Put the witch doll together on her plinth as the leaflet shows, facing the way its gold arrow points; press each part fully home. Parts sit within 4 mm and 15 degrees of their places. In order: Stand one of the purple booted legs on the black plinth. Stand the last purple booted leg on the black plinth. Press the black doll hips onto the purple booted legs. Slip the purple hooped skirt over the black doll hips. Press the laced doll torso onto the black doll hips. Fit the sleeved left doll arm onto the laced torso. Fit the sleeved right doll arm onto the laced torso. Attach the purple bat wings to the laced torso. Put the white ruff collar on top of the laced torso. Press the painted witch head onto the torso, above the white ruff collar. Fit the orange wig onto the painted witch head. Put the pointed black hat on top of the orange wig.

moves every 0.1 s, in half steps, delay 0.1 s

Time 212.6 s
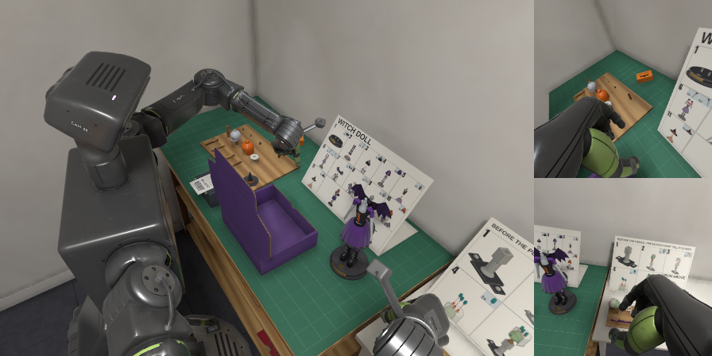C542 R552652327484588546594500533017t515524624i516569626m506543575r490540566l479539560e479632251 L514685482525596510536501407031t515485625i515422625m507456574r490460566l478461560e448625492

L445530579497464504500
L445532579497464504500
L444532580496464505500e468510516
L442534581495464503500
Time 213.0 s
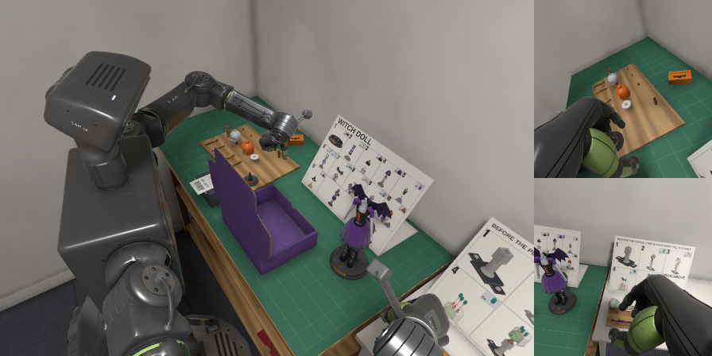C542 R552652327484588546594500533017t515524624i516569626m506543575r490540566l479539560e479632251 L502692499519597514560500420031t515485625i515422625m507456574r490460566l478461560e439629496

L443532582497464502500
L443532582497466504500
L443534582497466504500
L445536581497468504500e481512504
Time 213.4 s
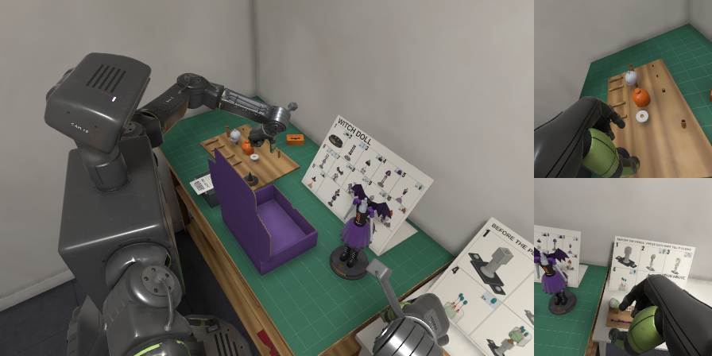C542 R552652327485588546594500533017t515524624i516569626m506543575r490540566l479539560e479633251 L490700517512598515580499439031t515485625i515422625m507456574r490460566l478461560e432632499

L450542571499472503500e496514500
L462550558498478501500e503520496
L478552535500488500500e512524493
L494546515
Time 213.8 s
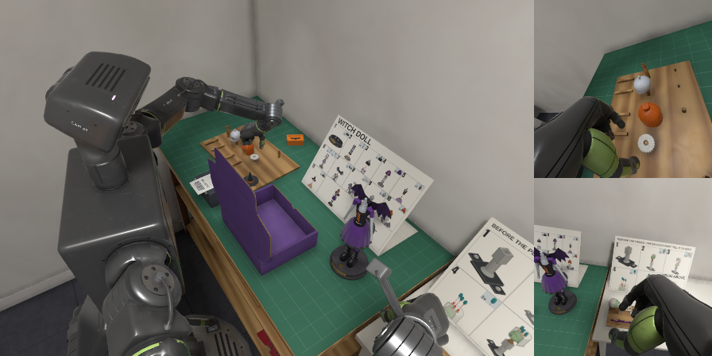C542 R552652327484588545594500533017t515524624i516569626m506543575r490540566l479539560e479632251 L479710533507599515591500458031t515485625i515422625m507456574r490460566l478461560e430636499

L499528503
L497508499500500500500
hold
hold
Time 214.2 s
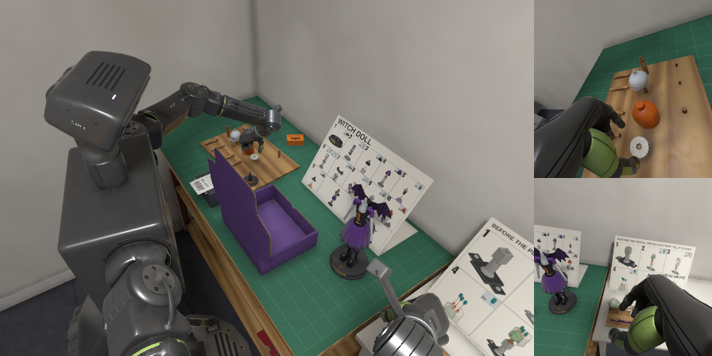C542 R552652327484588545594500533017t515524624i516569626m506543575r490540566l479539560e479632251 L478717535507599515592500460030t515485625i515422625m507456574r490460566l478461560e432639498

hold
L500498500
L502498499
L501498497
hold
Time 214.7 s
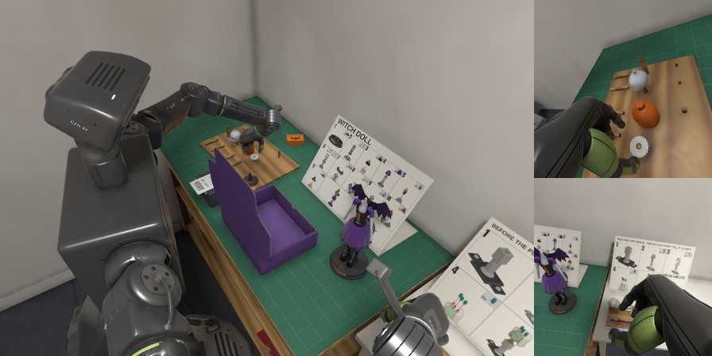C542 R552652327484588545594500533017t515524624i516569626m506543575r490540566l479539560e479632251 L479717535507599515592500460030t515485625i515422625m507456574r490460566l478461560e432639498

hold
hold
L498514501
L499528503
L499536503501500497500
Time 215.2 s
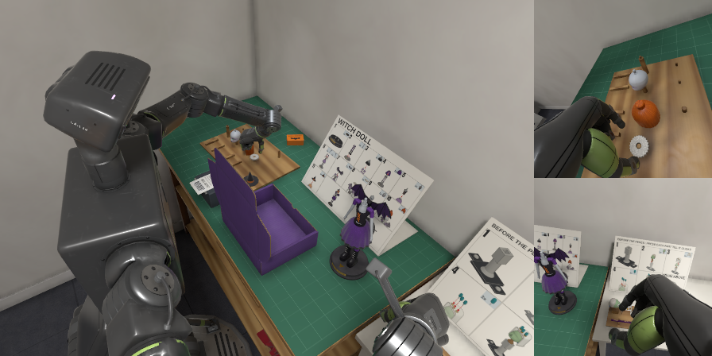C542 R552652327484588546594500533017t515524624i516569626m506543575r490540566l479539560e479632251 L479718535507599515592500460030t515485625i515422625m507456574r490460566l478461560e433640498

L500534504
L499532503
L499526503502500499500
L498514501
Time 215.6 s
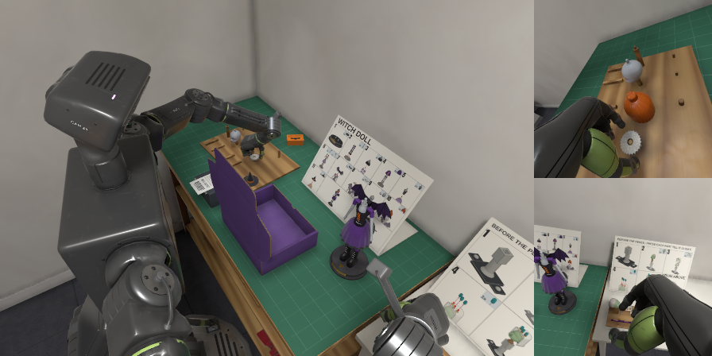C542 R552652327484588545594500533017t515524624i516569626m506543575r490540566l479539560e479632251 L479726536508599515592499460030t515485625i515422625m507456574r490460566l478461560e435644496

hold
hold
Lt500494500i500505500
hold
Lt500494500i500505500
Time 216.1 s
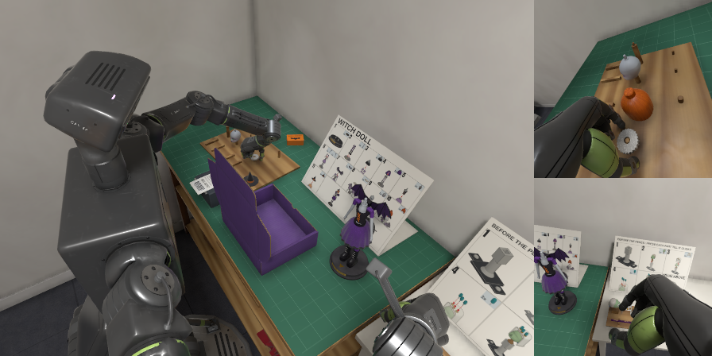C542 R552652327484588546594500533017t515524624i516569626m506543575r490540566l479539560e479632251 L479728537508598516592499460029t515484625i515423625m507456574r490460566l478461560e436645496

Lt500495500i500505500
Lt500495500i500505500
Lt500500499i500502500
Lt500496499i500504499l501499499
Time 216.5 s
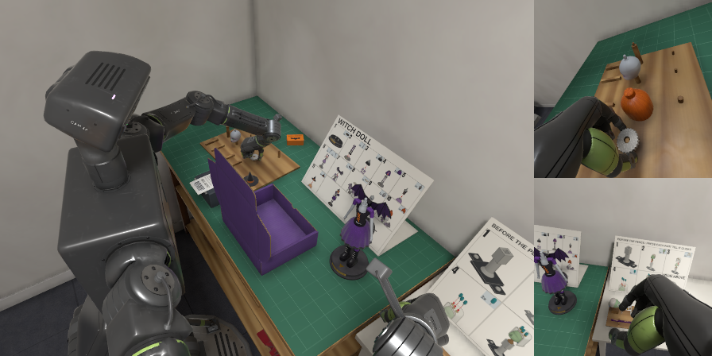C542 R552652327484588545594500533017t515524624i516569626m506543575r490540566l479539560e479632251 L479728537508598516592499460020t515478625i515429626m507456574r490460566l478461560e436645496

Lt501491498i501508498m500500497r500500497l501500497
Li501508498l501500497
Lt501490498m500500497r500500497l501500497
L500496500t500491498m500500497r500500497l501499497
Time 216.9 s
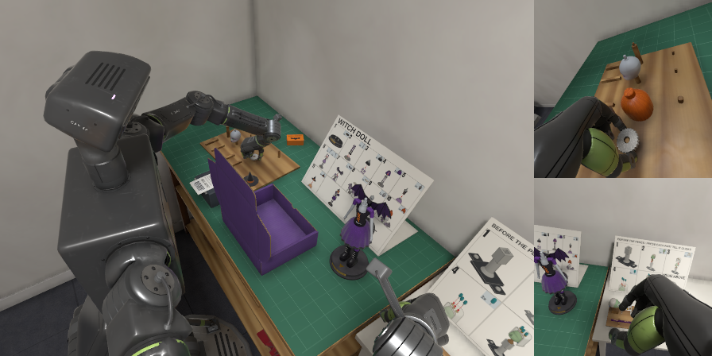C542 R552652327484588545594500533017t515524624i516569626m506543575r490540566l479539560e479632251 L479728537508598516592499460019t515477624i515430625m507456571r490460563l479461558e436645496

L500482500m500500497
L497468499m500500497r500500497l500500498
L497460499i501509499m500500497r500499497l500500498
L498460501
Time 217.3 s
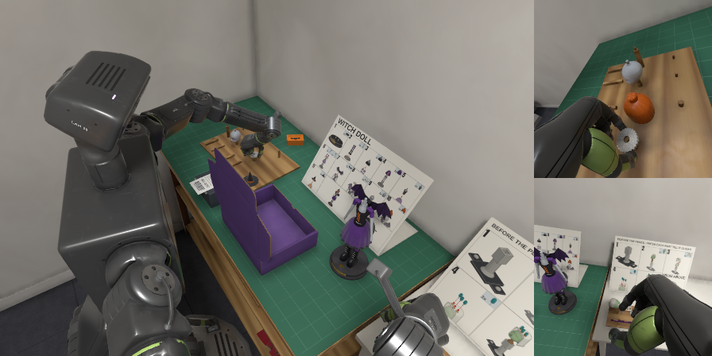C542 R552652327484588546594500533017t515524624i516569626m506543575r490540566l479539560e479632251 L479724536508598516592499460019t515477624i515429625m507456568r490460560l479460555e434644497

L498474501t501492499i501509498m500500497r500499498l500499498
hold
L499498498
Lm500499498r500499499l500499499
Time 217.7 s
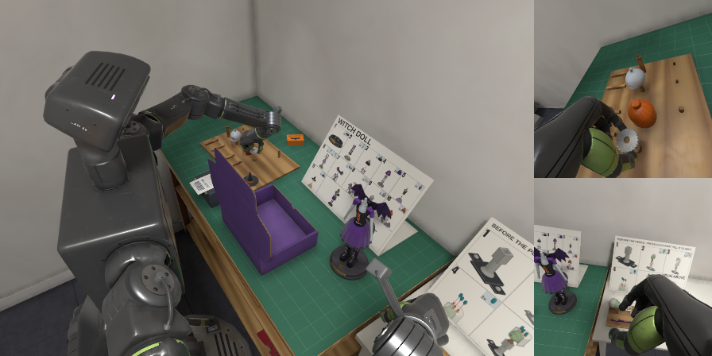C542 R552652327484588545594500533017t515524624i516569626m506543575r490540566l479539560e479632251 L479720537508598516592499460019t515477624i516430625m507456564r490459557l478460552e433641498

L500496496
L511486478500508500500
L524472457500516500500r499499499l500499499e504480503
L537462438500524500500
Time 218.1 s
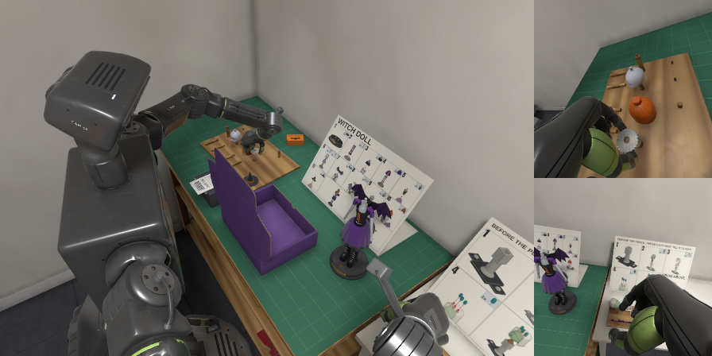C542 R552652327484588545594500533017t515524624i516569626m506543575r490540566l479539560e479632251 L481718533509598516590499456020t515477624i516430625m507455563r490458557l478459552e433641498

L545456424500528500500
L546454419500530500500
L546454419500532500500
L547454421498532501500e523476492
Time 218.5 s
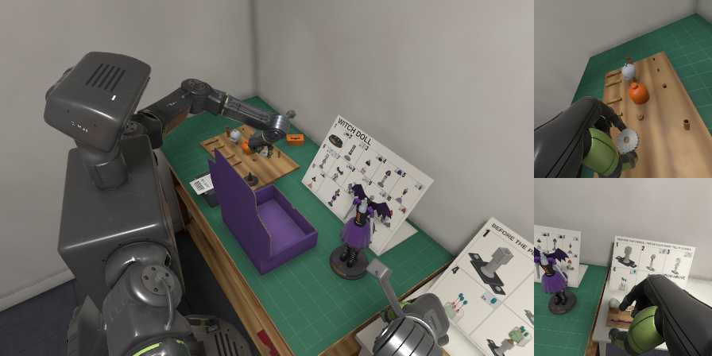C542 R552652327484588546594500533017t515524624i516569626m506543575r490540566l479539560e479632251 L491709517512598514578499438020t515477624i516430625m507455563r489458556l478458551e434636498

L547454421498532501500e530478488
L547454421500532500500e533478486
L547454421499534498500
L546454422500534500500
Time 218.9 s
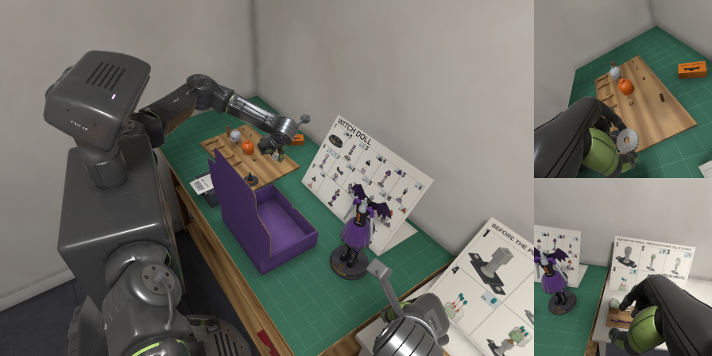C542 R552653327484588545594500533017t515524624i516569626m506543575r490540566l479539560e479632251 L502699499515598511560500420020t515477624i516430625m507455563r489458556l478458551e440631496

L546452422500534500500
L546456422500536500500
L547456424498536501500e542474472
L546454422498534501500
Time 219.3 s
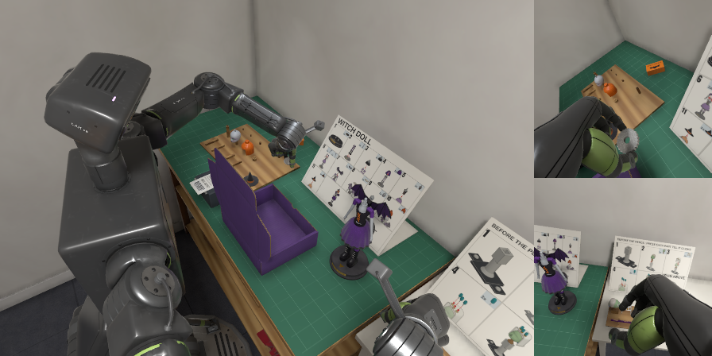C542 R552652327484588546594500533017t515524624i516569626m506543575r490540566l479539560e479633251 L513689481517598507536500407020t515477624i516430625m507455563r489458556l478458551e448627491

L546454422500534500500
L546454422499536498500
L547452424499536498500
L547452424500536500500e539472460
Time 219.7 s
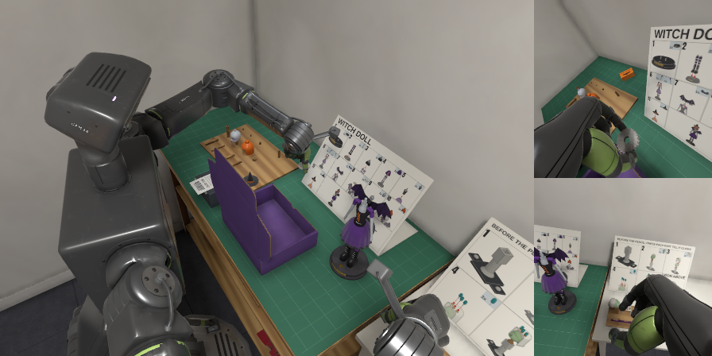C542 R552652327484588546594500533017t515524624i516569626m506543575r490540566l479539560e479633251 L524679464517598502510500401020t515477624i516430625m507455563r489458556l478458551e457622484

L547454424500534500500e539468455
L546454422499534498500
L546454422499534498500
L547454424500534500500
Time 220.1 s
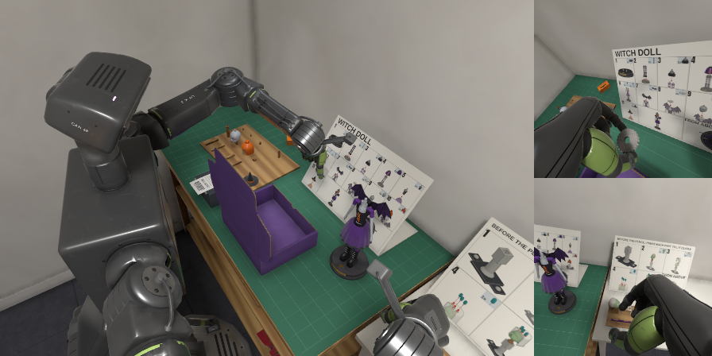C542 R552652327484588546594500533017t515524624i516569626m506543575r490540566l479539560e479632251 L535669446517598497484500401020t515477624i516430625m507455563r489458556l478458551e466616475

L545454424500534500500
L544454423499532498500e528476448
L546454422499532498500e528474443
L547452424500532500500
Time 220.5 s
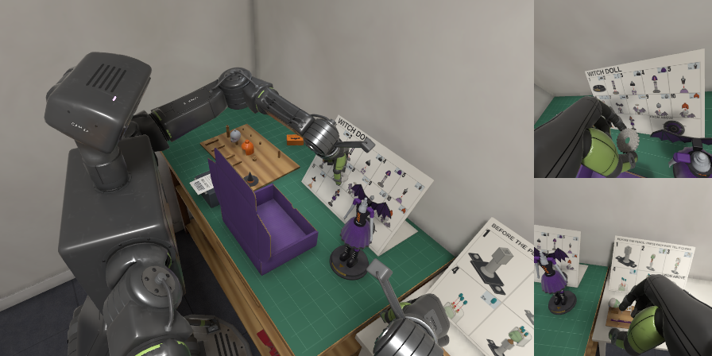C542 R552652327484588546594500533017t515524624i516569626m506543575r490540566l479539560e479632251 L547658426515599493456500410020t515477624i516430625m507455563r489458556l478458551e474610461

L545456424500530500500
L540474432499526498500
L531496446499520498500
L517522470499512498500
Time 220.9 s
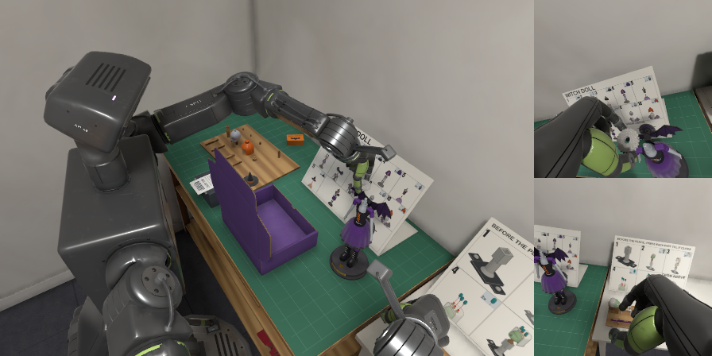C542 R552652326484588546594500533017t515524624i516569626m506543575r490540566l479539560e479632251 L556652411513599490440500420020t515477624i516430625m507455563r489458556l478458551e479609449

L504534491
L497526502
hold
hold
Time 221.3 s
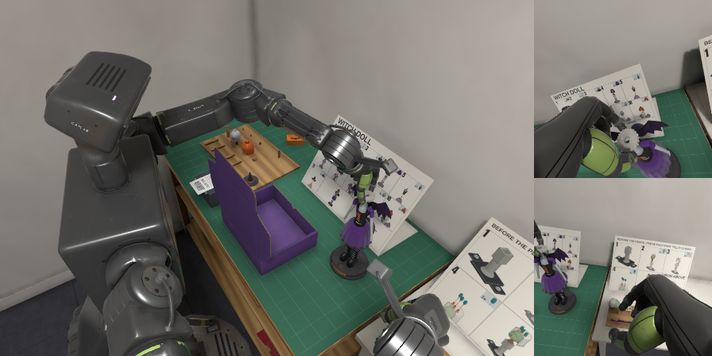C542 R552652327484588546594500533017t515524624i516569626m506543575r490540566l479539560e479632251 L557658409513599490438500422020t515477624i516430625m507455563r489458556l478458551e480612449

hold
hold
hold
hold
L496498505
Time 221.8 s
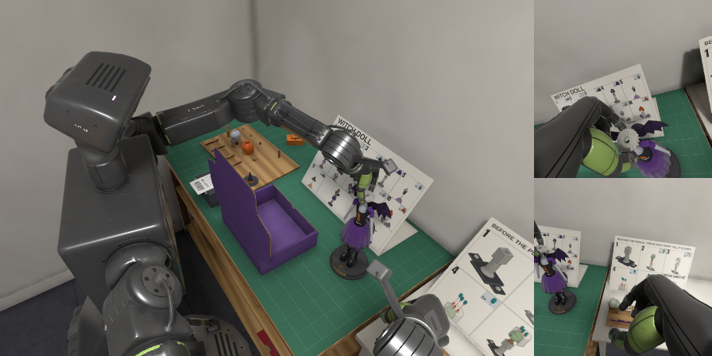C542 R552652327484588546594500533017t515524624i516569626m506543575r490540566l479539560e479632251 L557658409513599490438500421020t515477624i516430625m507455563r489458556l478458551e480612449

hold
hold
L496498500
hold
L497498502499500498500e497492499
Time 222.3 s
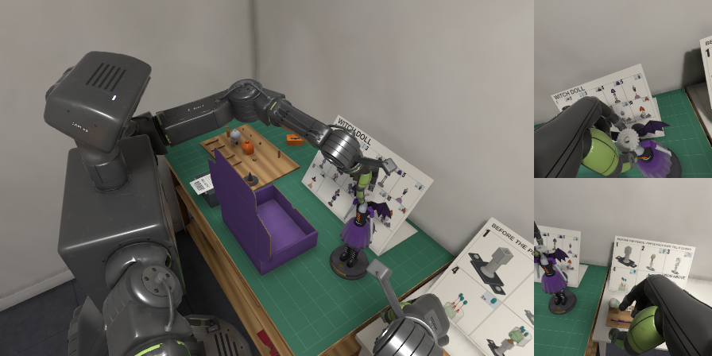C542 R552652327484588546594500533017t515524624i516569626m506543575r490540566l479539560e479632251 L557658410514599490438500421020t515477624i516430625m507455563r489458556l478458551e480612449

L495500503496500493500e496496509
L492502502496500489500
L492506502496500489500
L493508504496500493500
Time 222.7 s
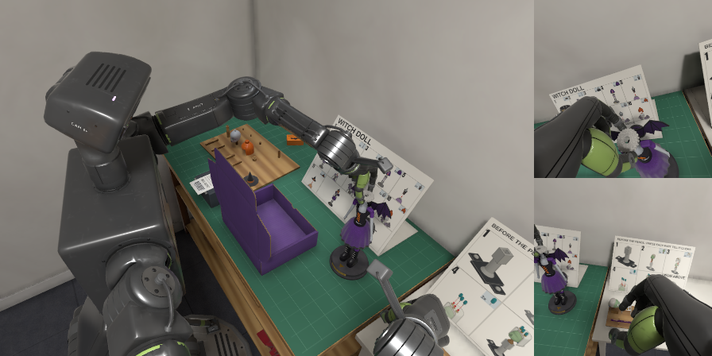C542 R552652327484588546594500533017t515524624i516569626m506543575r490540566l479539560e479632251 L557658410518598488438502421020t515477624i516430625m507455563r489458556l478458551e479612452

L497512502
L498510501
L497504502
hold
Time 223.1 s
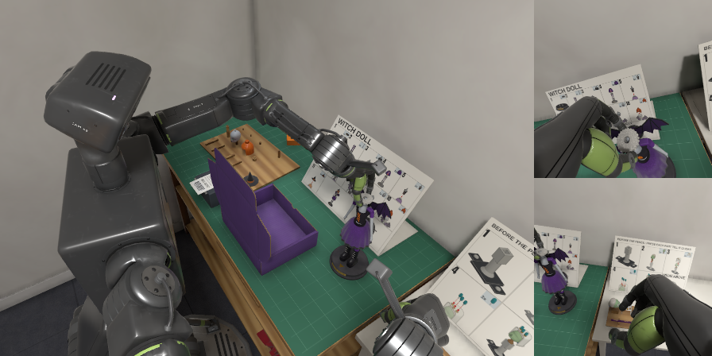C542 R552652327484588546594500533017t515524624i516569626m506543575r490540566l479539560e479632251 L557661410521597486438502422020t515477624i516430625m507455563r489458556l478458551e478613454

L497498502
hold
hold
L497502502499500503500
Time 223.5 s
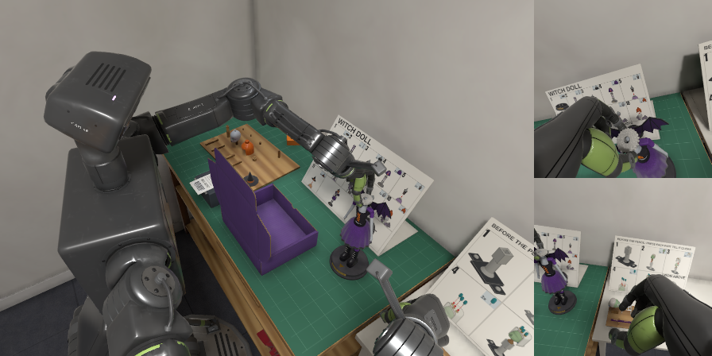C542 R552652327484588546594500533017t515524624i516569626m506543575r490540566l479539560e479632251 L556661410521597486438502421020t515477624i516430625m507455563r489458556l478458551e478614454

L497506504
L499508503
L498506501
L496502500
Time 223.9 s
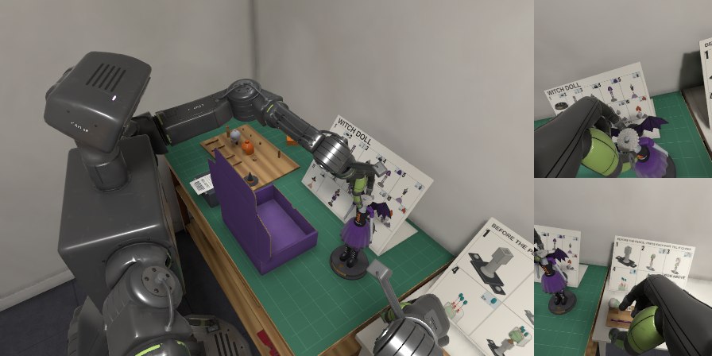C542 R552652327484588546594500533017t515524624i516569626m506543575r490540566l479539560e479632251 L557662410520597486438501421020t515477624i516430625m507455563r489458556l478458551e478614454

hold
hold
L497504502
L497510502
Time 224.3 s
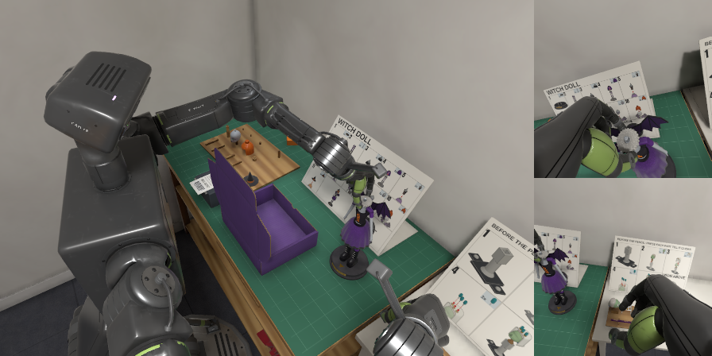C542 R552652327484588546594500533017t515524624i516569626m506543575r490540566l479539560e479632251 L557663410520597486438501421020t515477624i516430625m507455563r489458556l478458551e478615453

hold
hold
hold
Lt501495499i500504499
Lt501500500i500501500
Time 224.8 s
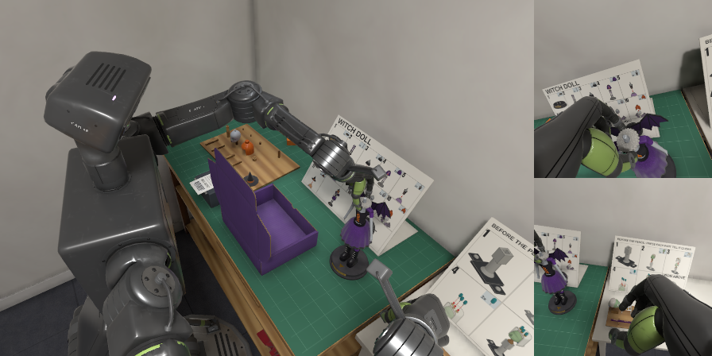C542 R552652327484588546594500533017t515524624i516569626m506543575r490540566l479539560e479632251 L557664410520597486438501421020t515477624i516430625m507455563r489458556l478458551e479615454

Lt500502500i500498500
Lt499504500i500496500
Lt499505500i500495500
hold
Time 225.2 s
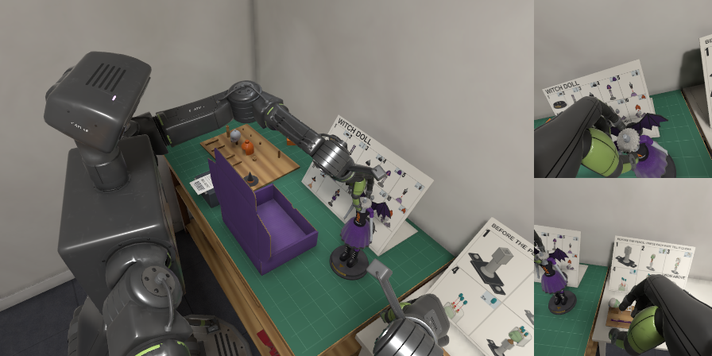C542 R552652327484588546594500533017t515524624i516569626m506543575r490540566l479539560e479632251 L557665410520597486438501421023t516480624i515428625m507455563r489458556l478458551e479615454

Lt500502500
hold
hold
hold
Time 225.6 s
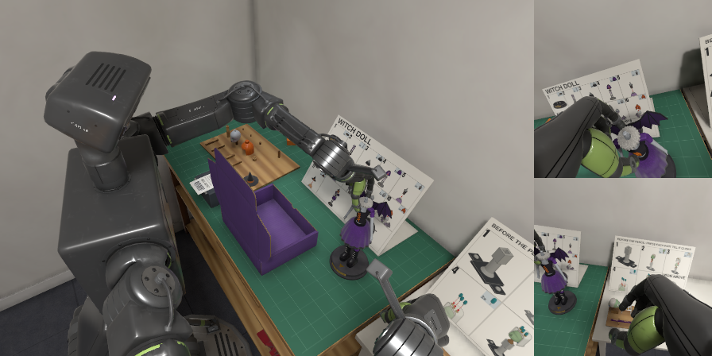C542 R552652327484588546594500533017t515524624i516569626m506543575r490540566l479539560e479632251 L556665410520597486438501421028t515483624i515424625m507455563r489458556l478458551e479616454

L495486503
L491462505
L489446509m500501503r500501502l501501502
L489446509m500501507r500501504l500501502
